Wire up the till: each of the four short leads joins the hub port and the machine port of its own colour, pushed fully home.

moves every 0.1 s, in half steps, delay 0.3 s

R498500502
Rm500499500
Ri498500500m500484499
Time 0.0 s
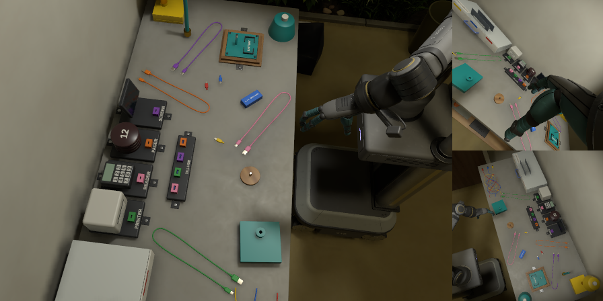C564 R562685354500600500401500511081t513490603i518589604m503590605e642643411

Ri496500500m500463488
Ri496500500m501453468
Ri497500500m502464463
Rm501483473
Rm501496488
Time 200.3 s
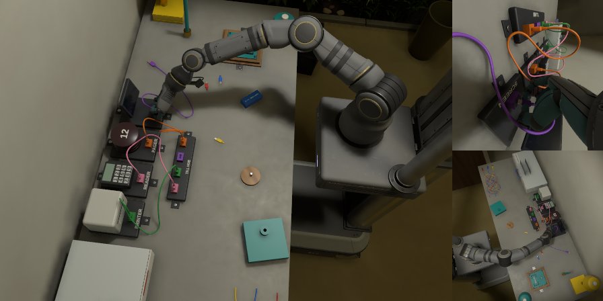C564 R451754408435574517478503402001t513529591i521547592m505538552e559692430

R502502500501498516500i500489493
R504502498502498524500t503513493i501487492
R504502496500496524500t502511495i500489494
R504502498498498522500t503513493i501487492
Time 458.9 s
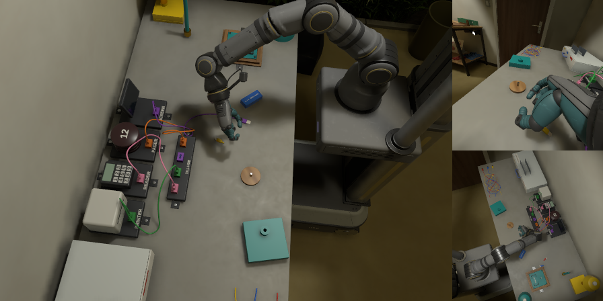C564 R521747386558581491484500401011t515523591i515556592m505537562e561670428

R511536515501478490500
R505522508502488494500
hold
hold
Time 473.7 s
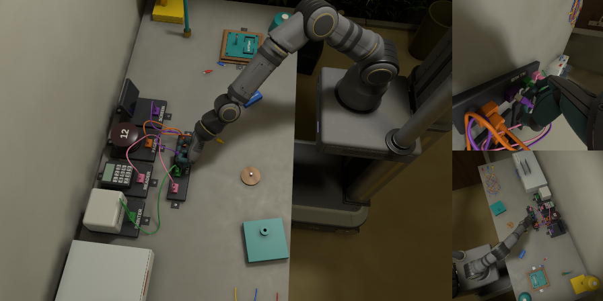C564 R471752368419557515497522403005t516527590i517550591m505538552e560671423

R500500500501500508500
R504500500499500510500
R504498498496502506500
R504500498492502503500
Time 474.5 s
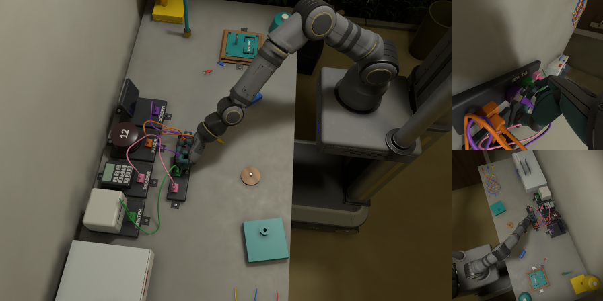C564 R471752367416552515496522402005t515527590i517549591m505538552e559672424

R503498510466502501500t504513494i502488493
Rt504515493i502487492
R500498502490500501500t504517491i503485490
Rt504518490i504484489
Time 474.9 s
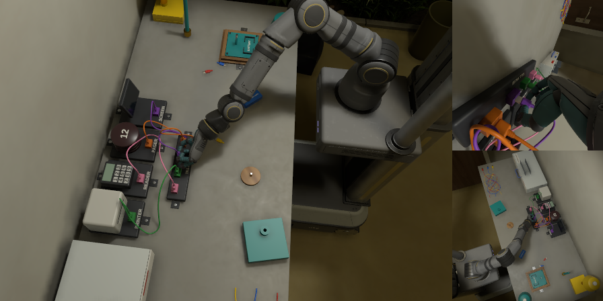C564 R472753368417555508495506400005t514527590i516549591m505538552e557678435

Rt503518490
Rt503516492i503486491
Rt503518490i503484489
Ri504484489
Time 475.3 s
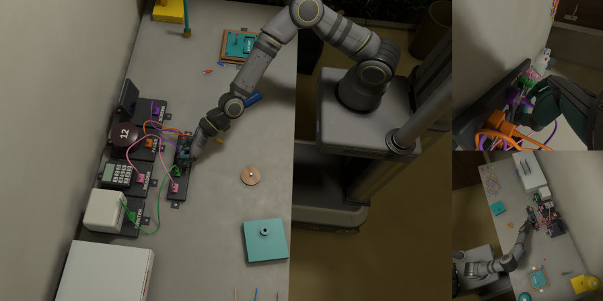C564 R472752368417555503494497400005t515526590i515549591m505538552e556682441

hold
R500500500
hold
hold
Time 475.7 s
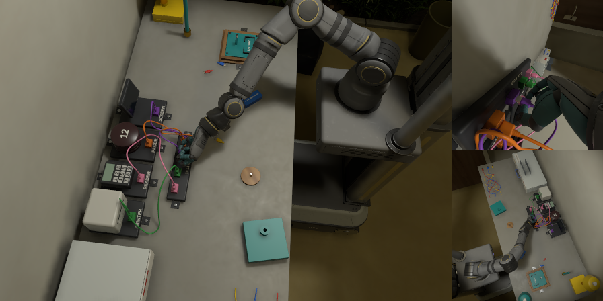C564 R472752368417555503494497400005t515527590i516549591m505538552e556682441

R502502500500498498500t504522487i505481486
R502506500502496496500i505481485
R502510500t504524486i505479485
R502514500
R500516500500498498500i505479484
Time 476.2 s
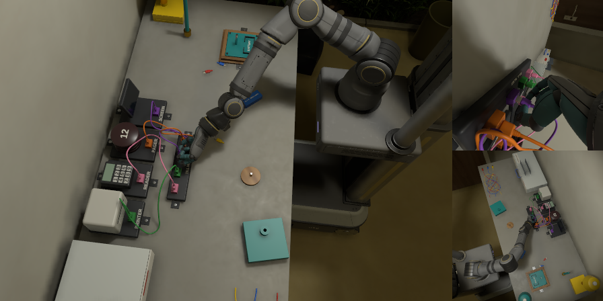C564 R473752368417556503495497400005t515527590i515549591m505538552e556682442

R500516500
R498518500
R498520500
R498522500
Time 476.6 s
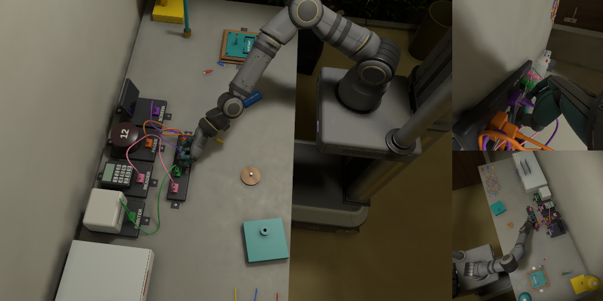C564 R473754368418557502496497400004t514527590i515550592m505538552e556683442

R498524500
R496524500t505522486
hold
hold
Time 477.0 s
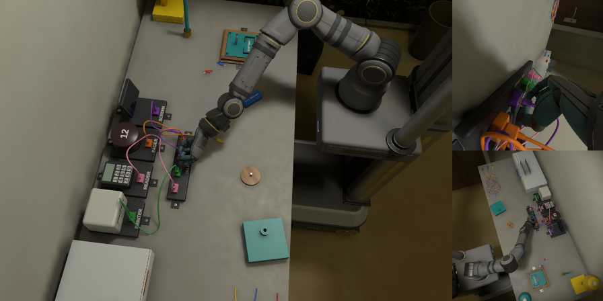C564 R473754368417556501496497400004t512528590i515550592m505538552e556684442

hold
R500512500
hold
hold
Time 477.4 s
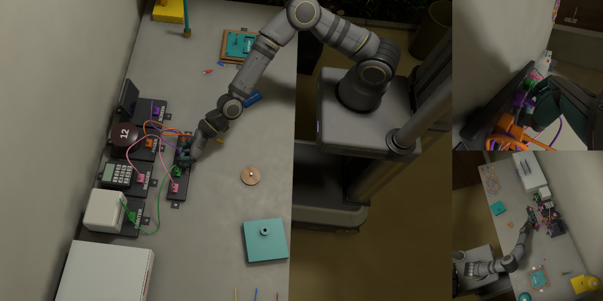C564 R472756368418557501496497400003t512529589i515549591m505538552e555685442

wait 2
R500506500t503511495i503488494
R500502500t500500501i500499500
Rt500499500i500501500
R498500500502500498500t500499500i500501500
R500492500502504494500t500498499i500501499
R500478500503508490500t500498500i500502500
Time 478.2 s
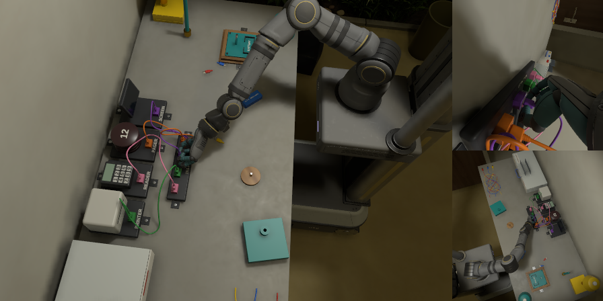C564 R473756368418557501497497400004t512528589i515550591m505538552e555685442

R502468500503512486500t500498500
R504462502505512486500t500498500i500501500
R504468502503510490500t500499500
R502480502502506494500t501500500i500501500m500499502
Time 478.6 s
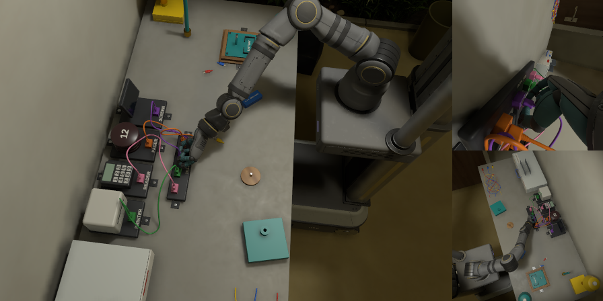C564 R473755368419558502496498400007t512526589i515552591m505538552e556683441

R500490502t502501501m500500505
Rm500500506
Rt502500501i500501500m500500505
Rm500500505
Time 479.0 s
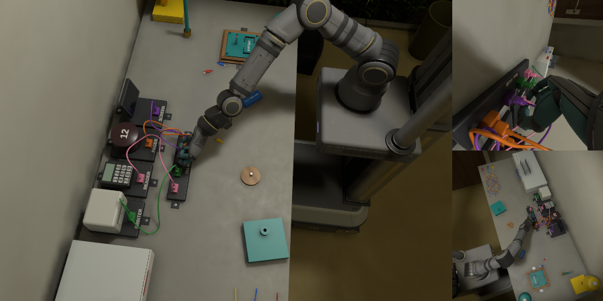C564 R473750368423564508490500401009t512524589i515553591m505538553e559675435

Rt501502501i500497500m500499504
Rt501504500i500495500
hold
Rt500503500i500495500
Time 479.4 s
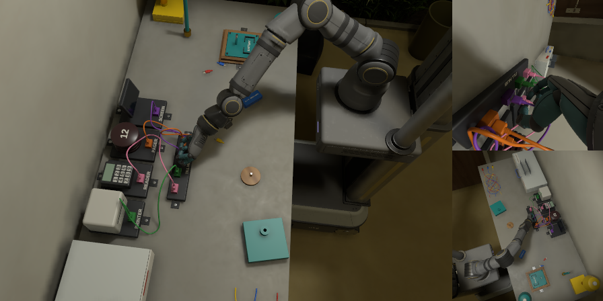C564 R473750368424564508489500401009t514524590i515554591m505537559e559674434

Ri501495500
Rt500502500i501495500
Rt500503500i501495500
Rt500504500i499500500
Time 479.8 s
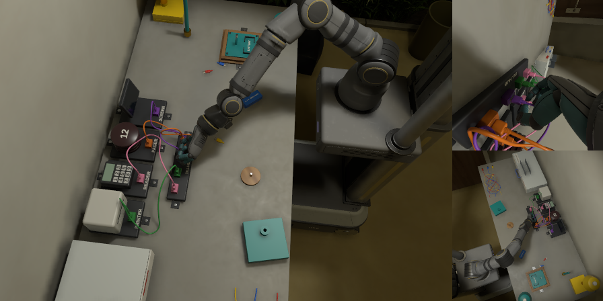C564 R473750368424564508489500401003t515528590i515549592m505536562e559674434

Rt500504500i499502500
Rt501503498i501496497
Rt501508495i502488494m500500498
Rt502509494i503488493m500500497
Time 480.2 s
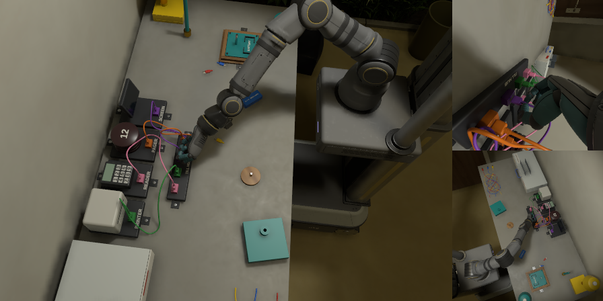C564 R473750368424564508489500401000t514530591i516545592m505536562e559674434

Ri502489494
R500502502m500500497
R500506502t501510494i502489493
R500510502m500500497
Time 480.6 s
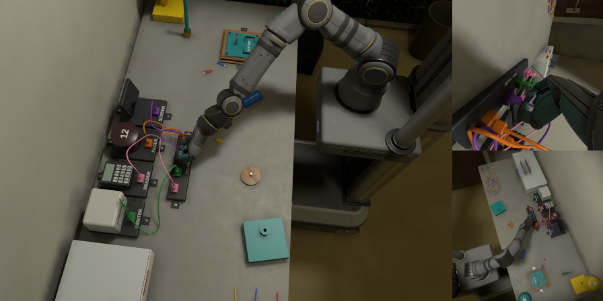C564 R473750368424564508489500401000t515532590i516544592m505536560e559674434

R498512502t502512493i503487491
R498514502t502514492i503486490m500500497
R498516502t502516491i503484489
R498518502t503517490i504483488m500500498
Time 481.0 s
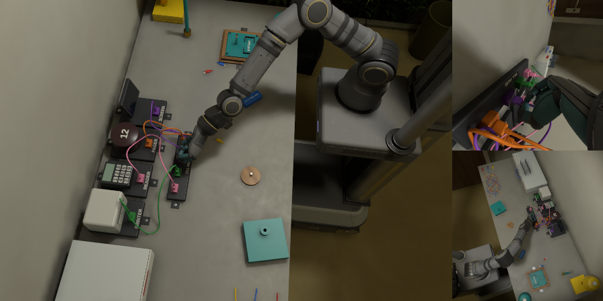C564 R473750368424564508489500401000t515531590i516544591m505536557e559674434

R498520502m500501498
R498522502
R498524502e491518507
R498524502e492516507
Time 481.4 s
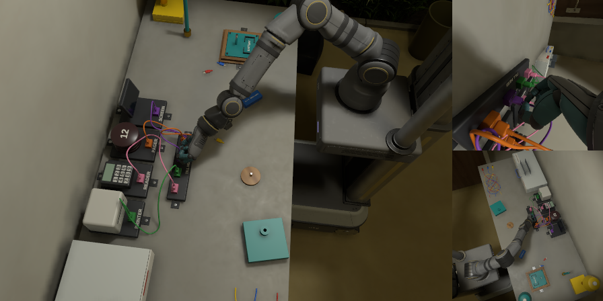C564 R473751368423564508489500401000t515532590i516544591m506537554e558675434

Re492516507
hold
hold
hold
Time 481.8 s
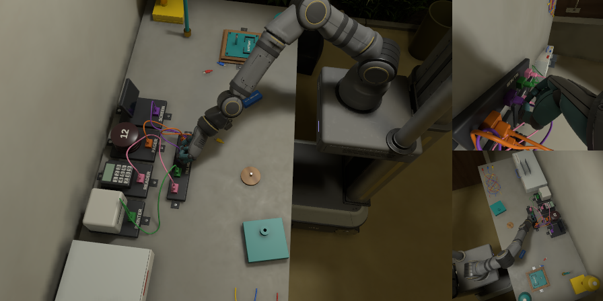C564 R473751368423563508489499401000t514532589i516544591m506537553e558676435

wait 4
R498512502t503515492i504485490
R500500500500500500500t502507496i502494495m500500502
R500498500t501498500i500505499m500499506
R502496502t500494501i499509500
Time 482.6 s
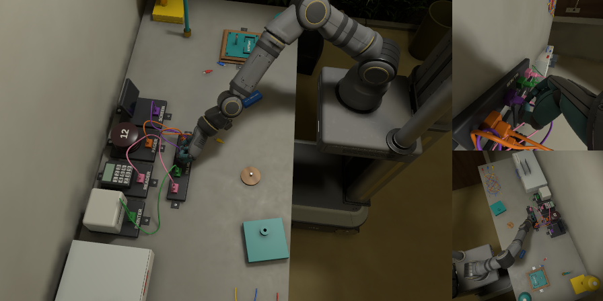C564 R473751368423564508489499401000t514532589i516544591m506537553e558676435

R516484501t500493502i497509501m500500505
R529464506500502500500i498507502m500500505
R538444523500512500500t500498501i498502501
R540436549500526500500i499500500
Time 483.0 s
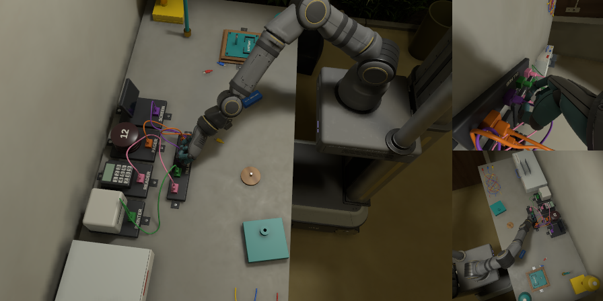C564 R473751369423564508489499401000t515531589i518546590m506537557e558676435

R527440582500546500500t500501500
R513450611500560500500e573420460
R505458634500572500500e569432456
R506464646500576500500e563444459
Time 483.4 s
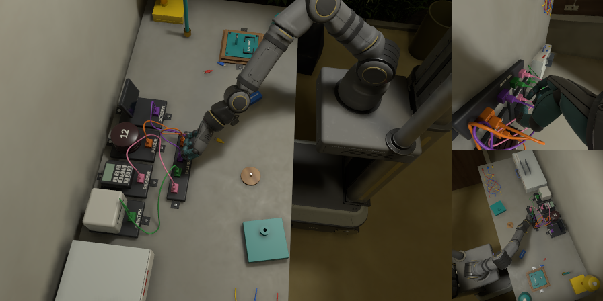C564 R478744371424564512484499401007t515525591i515554592m506536562e564667435

R514472651502576500500e557454465
R522478653502576500500
R530482654502574500500
R538486653500574500500
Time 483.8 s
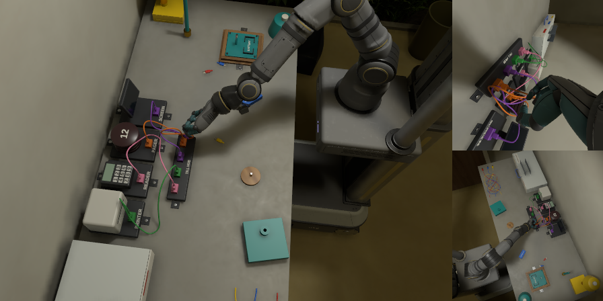C564 R480737390432564536453499412006t515526591i515553592m506536563e574656429

R546492649500574498500
R553496642496572496500
R560500620485570493500
R566500597473566490500
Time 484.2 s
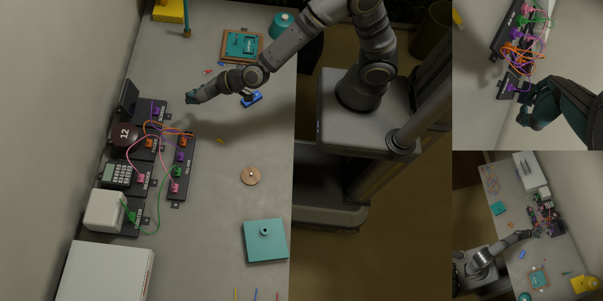C564 R484734414451564559423499437006t515526591i515553592m506536563e582651426

R566504573461564489500
R563504559455562490500
R558508548451560494500
R551510538450560498500
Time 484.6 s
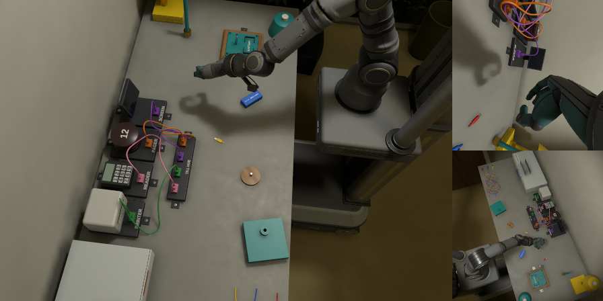C564 R494734434477569569405499469006t515526591i515553592m506536563e587648425

R545512531450560502500
R536514527450562506500
R528518522451560512500
R522520520451560516500
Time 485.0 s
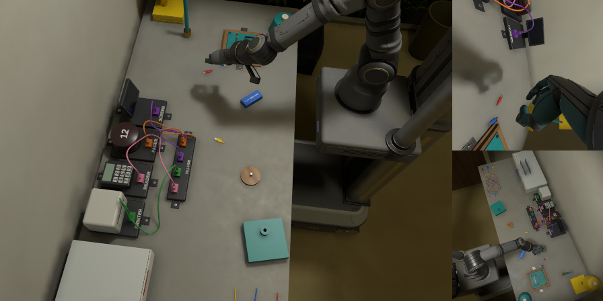C564 R504735442500585553400499502006t515526591i515553592m506536563e592646426

R512524519453560520500
R504526520456560522500
R494528521458560525500
R486530523460560527500
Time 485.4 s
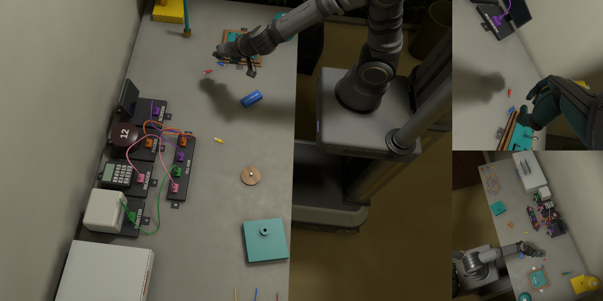C564 R509738444509596527406499534006t515526591i515553592m506536563e594646427

R476534526462560531500
R470536530465560535500
R470538532469558537500
R473536534473556538500
